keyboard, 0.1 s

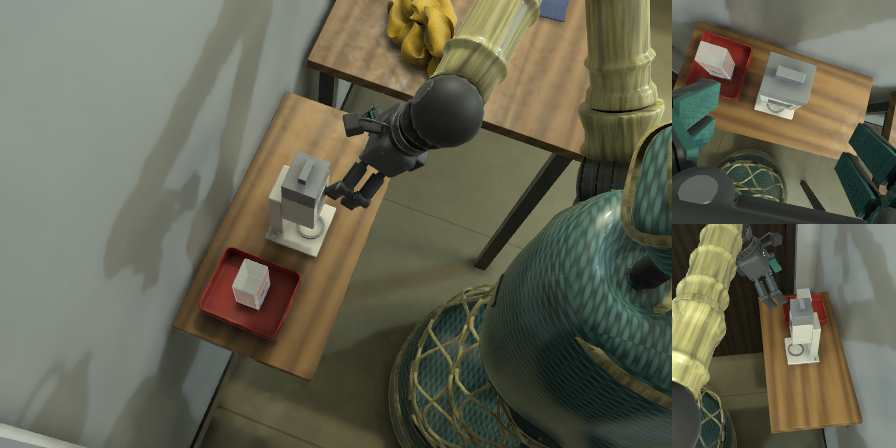R 72 892 475, -43 89 15, 35 1 94, 112. Camera 1193, 5 92 39, 100 -5 0

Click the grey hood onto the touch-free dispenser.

> d1 r1
